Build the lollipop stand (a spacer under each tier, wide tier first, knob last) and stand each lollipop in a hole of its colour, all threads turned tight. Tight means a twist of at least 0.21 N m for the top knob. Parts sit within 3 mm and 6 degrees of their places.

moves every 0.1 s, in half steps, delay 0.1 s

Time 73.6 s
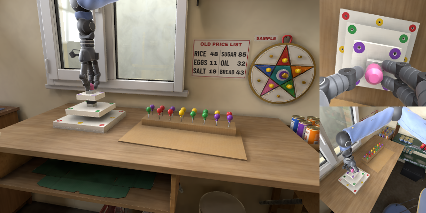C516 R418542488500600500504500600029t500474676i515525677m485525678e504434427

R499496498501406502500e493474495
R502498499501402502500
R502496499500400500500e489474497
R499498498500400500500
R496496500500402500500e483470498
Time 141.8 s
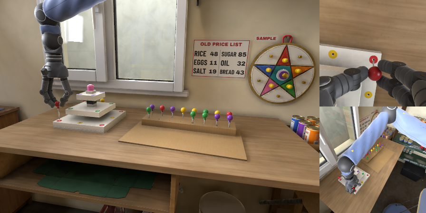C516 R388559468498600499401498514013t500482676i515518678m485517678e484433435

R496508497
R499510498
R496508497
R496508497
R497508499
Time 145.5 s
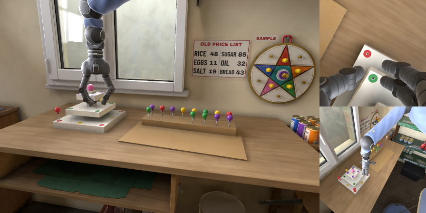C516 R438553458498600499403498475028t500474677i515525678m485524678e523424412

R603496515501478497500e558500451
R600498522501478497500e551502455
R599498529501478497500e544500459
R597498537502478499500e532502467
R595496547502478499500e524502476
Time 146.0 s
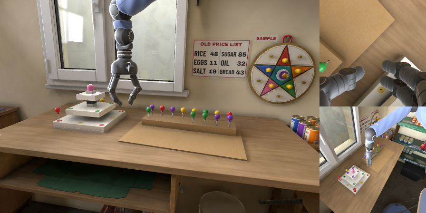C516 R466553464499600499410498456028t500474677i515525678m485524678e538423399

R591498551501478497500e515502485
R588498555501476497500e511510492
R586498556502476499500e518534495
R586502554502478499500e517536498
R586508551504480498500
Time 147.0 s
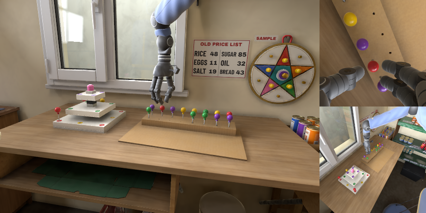C516 R505557488500600499430499428028t500474677i515525678m485524678e544429395

R496496497502500499500
hold
R497508499
R496524500
R496536500e506546508
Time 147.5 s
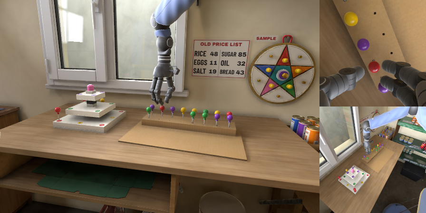C516 R505559488500600499430500428028t500474677i515525678m485524678e544430395

R497538499e510554506
R501528497
R496510497
hold
R496496497
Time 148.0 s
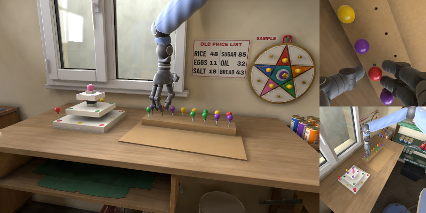C516 R505566488500600499430499428028t500474677i515525678m485524678e545438397

Rt500505500i500496500m500495500
hold
Rt500505500i500496500m500495500
Rt500505500i500496500m500495500
Rt500504500i500496500m500495500
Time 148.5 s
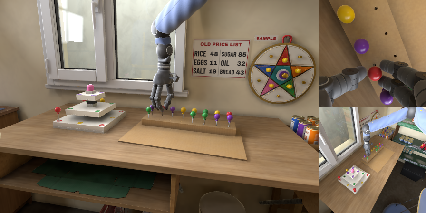C516 R505566488500600499430500428019t500479677i515521678m485520678e545438397

Ri500496500
Rt500502499i500499500m500498499
Rt500506497i500497498m500496498
Rt500510496i500495498m500494497
Ri500494497m500493497
R497484499i500493498
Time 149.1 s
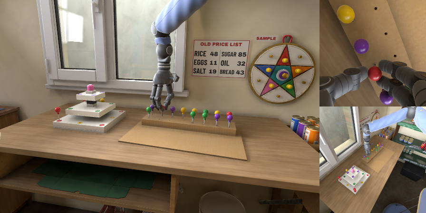C516 R505566488500600499430500428014t500482676i515519678m485517678e545438397

R497464499
R495446496m500493498
R493434490
R480440470
R463458438e520480469
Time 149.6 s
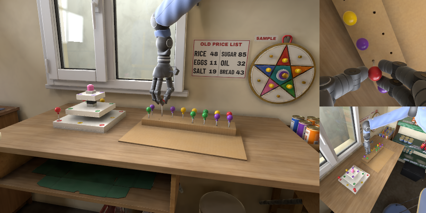C516 R504557487500600500430500428013t500482676i515518678m485517678e546433394

R450478415e526486464
R445490409e525494466
R439498410e521504475
R430502415e516506483
R420502427e502504499
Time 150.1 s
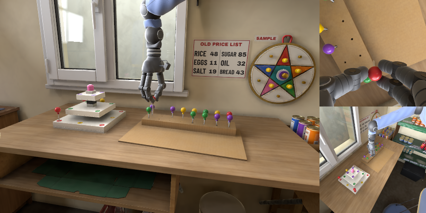C516 R492551467501600501430501428013t500482676i515518678m485517678e552429385

R410502442e487502518
R401500460e471502538
R394500480e459500551
R391502495e449502561
R393504507e440502566
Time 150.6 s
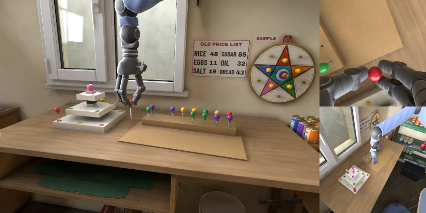C516 R468552454501600500430501428013t500482676i515518678m485517678e547428392

R394504514e438508567
R398508516e436508563
R416516513
R445522507
R473518501
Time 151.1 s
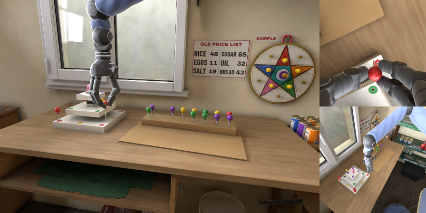C516 R442555457501600500430500428013t500482676i515518678m485517678e529429410

R490510498
hold
hold
hold
R498498496
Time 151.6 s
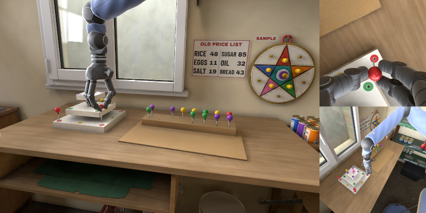C516 R439558458500600500430500428013t500482676i515518678m485517678e527431412

R500500496498500501500
R500502496
R500504496
R498504496
R498506496
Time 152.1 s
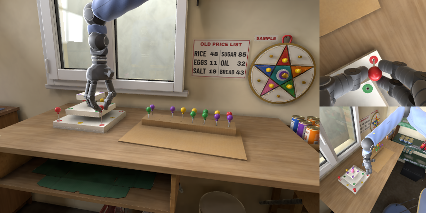C516 R439559457500600499430499428013t500482676i515518678m485517678e527432412

R496508497
R497510499
R497508499
R499508498
R499508498
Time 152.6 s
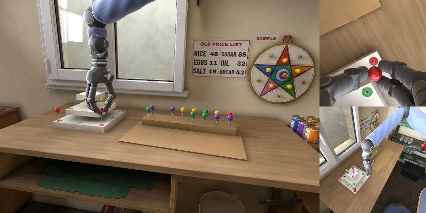C516 R439562457499600499431499428013t500482676i515518678m485517678e527434412

R499508498
R497508499
R497508499
R496506497
hold
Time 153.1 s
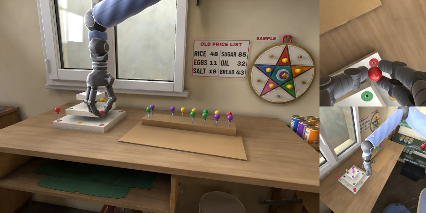C516 R439565457499600499430499428013t500482676i515518678m485517678e527436413

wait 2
Rt500504499i500497499m500496499
Rt500499500i500499500m500499500
Rt500498500i500502500m500502500
Rt500497500i500503500m500503500
Ri500504500m500504500
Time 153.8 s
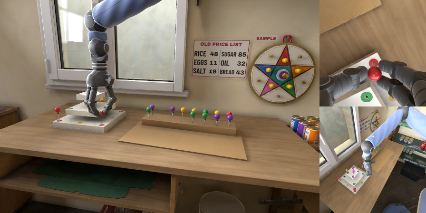C516 R439565457499600499430499428016t500480677i515519678m485518678e527436413

Rt500498500
Rt500498500i500501500
Rm500501500
R499486498m500501500
R499464498t500499500e506478490
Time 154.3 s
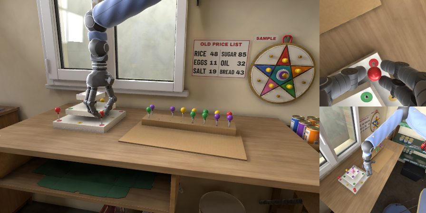C516 R439565457499600499430499428022t500477676i515522678m485522678e527436413

R513448502501500502500e517468477
R540448511502500504500
R570460517502500504500t500498500i500502500m500502500
R594476523505500504500
R602488525505500504500t500498500e571504433
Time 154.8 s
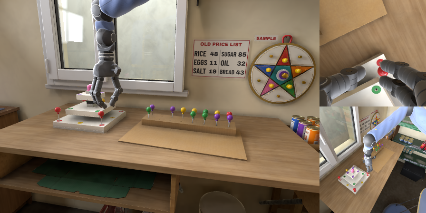C516 R448555459498600500431498428024t500476677i515523678m485523678e534430405

R604492526505500504500e564504434
R603494527506500503500e557510438
R604498526506500503500e556516439
R604498526506500503500e550518441
R606498525506500503500e545518444
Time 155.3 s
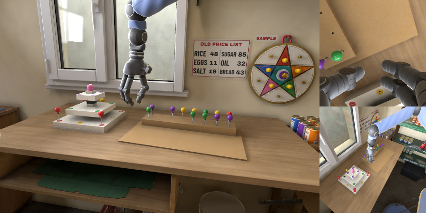C516 R476553467493600505431498428028t500474677i515524678m485524678e551432388

R604498526506500503500e539518450
R604496526506500503500e533516455
R604498526506500503500e531516456
R604500524506502503500e527518461
R602502525506502503500e522516468
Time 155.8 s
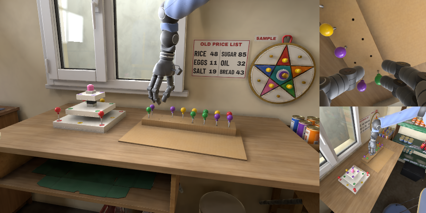C516 R505554474488599509431498428028t500474677i515524678m485524678e561435374

R601504523506500503500e518520474
R586508520505500502500
R559516514
R532512508504500500500
hold
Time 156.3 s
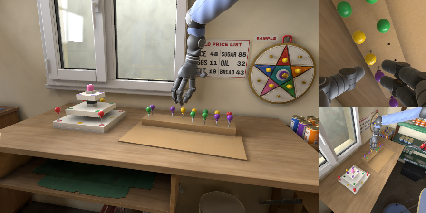C516 R529556480485598513431499428028t500474677i515524678m485524678e566439367

R499498498
hold
hold
R496516497
R497534495
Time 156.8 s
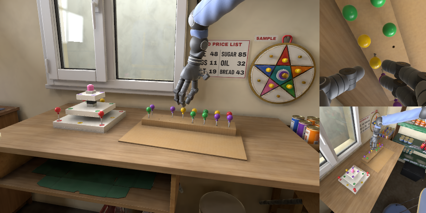C516 R530557481485598514431500428028t500474677i515524678m485524678e566440366

R497540495
R495532498
R495518498
hold
hold
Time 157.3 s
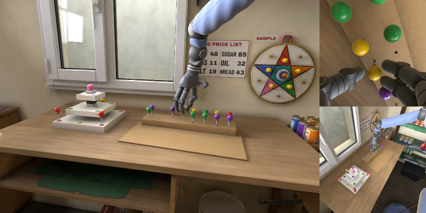C516 R530566481484598514431499428028t500474677i515524678m485524678e567445368

R497496499t500504500i500496500m500495500
Rt500505500i500495500m500494500
Rt500505500
Rt500505500i500495500m500494500
Rt500505500i500495500
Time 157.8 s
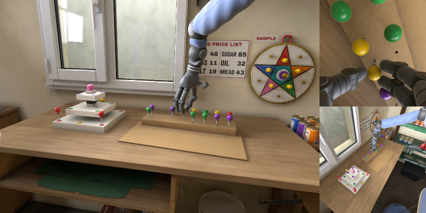C516 R530566481485598514431500428019t500478677i515520678m485519678e567445368

Rt500503499i500498499m500497499
Rt500506497i500496498m500495497
Rt500509496i500494497m500493497
R499494498
R499474498t500509497i500493498m500493498e496488505
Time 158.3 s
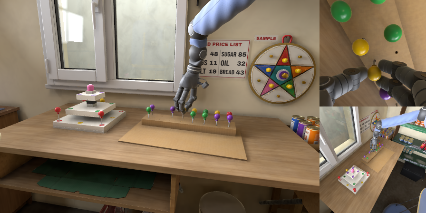C516 R530566481485598514431500428014t500481676i515518677m485516678e567445368

R496452497
R489436497500502500500
R477434492498504501500
R449442482498510501500
R420458468499514498500e498484496
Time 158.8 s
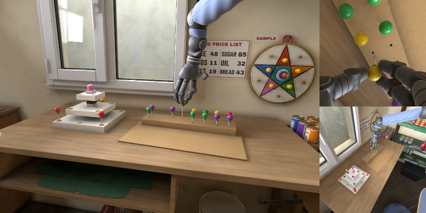C516 R528555480485598515430499429013t500481676i515518678m485516678e567439366

R402468461499516498500e497486499
R396474462500516500500e496492505
R398480462498516501500e496498509
R398482462498518501500e491494516
R397482464498518501500e487490523
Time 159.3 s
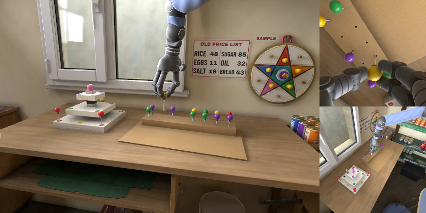C516 R504547471488598517420500440013t500481676i515518678m485516678e566436365

R394482468498516501500e481492533
R393482473498516501500e476488540
R391484474498516501500e467486549
R392482480500516500500e463486554
R391482483501516502500e458484557
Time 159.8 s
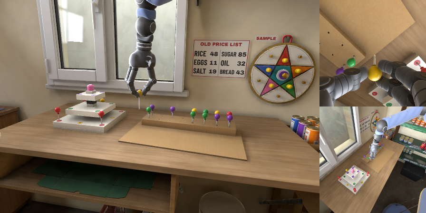C516 R477543463491598518411500454013t500481676i515518678m485516678e559431376

R391484488499516503500e448484564
R390482493498516501500e442484570
R390484498498516501500e434482572
R390484502500516500500e429482572
R390490502500516500500e423486573
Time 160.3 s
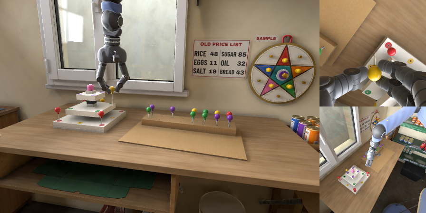C516 R448539461493598519405500468013t500481676i515518678m485516678e544425394

R392500501500516500500e419494573
R395518504500518500500e420508572
R404536503501518502500e419520568
R426562501501516502500
R448576500500514500500
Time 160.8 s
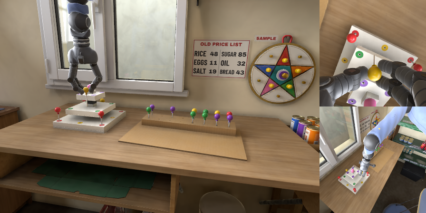C516 R421543462496598520401500484013t500481676i515518678m485516678e520424414

R474570498500512500500
R489550497501508502500
R498524496
hold
hold
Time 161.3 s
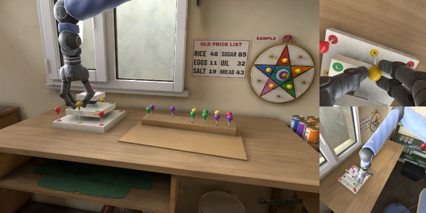C516 R414558463498598520400499493013t500481676i515518678m485516678e513434423

hold
hold
R497502499
R496506497501500497500
R496508497
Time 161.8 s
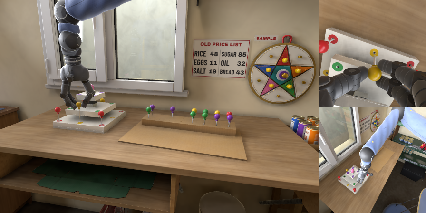C516 R414558463497598520400499493013t500481676i515518678m485516678e513435423

R496508497502500499500
R497508499
R499508498e498504501
R499508498
R496496497e506510499
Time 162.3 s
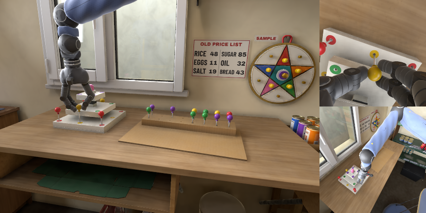C516 R414561463498598521400500493013t500482676i515518677m485516678e511436424

hold
hold
hold
hold
hold
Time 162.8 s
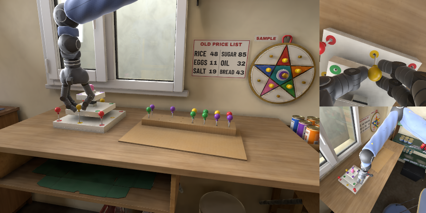C516 R413561463498598521400500493013t500482676i515518678m485516678e512436424

R498490501
R497484504
R499486503
hold
hold
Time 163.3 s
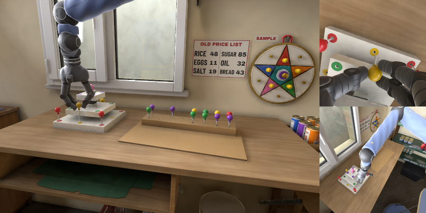C516 R414559463498598521400500493013t500482676i515518678m485516678e512435423

hold
R496500497
R497502495501500497500
R497504495
R497504495501500497500
R498506496501500497500
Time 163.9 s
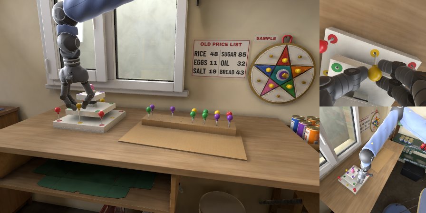C516 R414560463499598522400501493013t500482676i515518678m485516678e511435424

R498508496501500497500
R498508496
R496508497
R497508499
R496508497
